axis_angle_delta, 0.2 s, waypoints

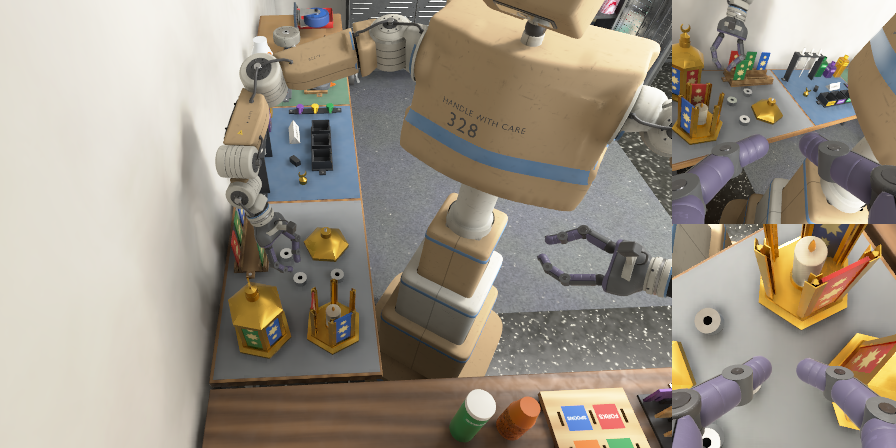R 412 -318 171, -3 45 -89, 100 3 -2, 16, tips 0 -16 146, 0 16 146. L 289 185 444, -10 -93 -35, -92 -5 39, 20, tips 0 18 146, 0 -18 146. Base. Camera 886 114 1074, -54 -35 -77, -53 85 0

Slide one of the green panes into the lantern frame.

right position: -0.8 -2.6 0.0; rotation: 0.39 -0.03 -0.92 9.4; thumb: 0.0 -0.1 -0.1; index: 0.0 0.0 -0.1
left position: 0.0 0.0 0.0; rotation: 0.11 -0.99 -0.12 0.3; gripper: 2.0; thumb: 0.0 0.1 0.0; index: 0.0 -0.1 0.0
base: 0.0 0.0 0.0
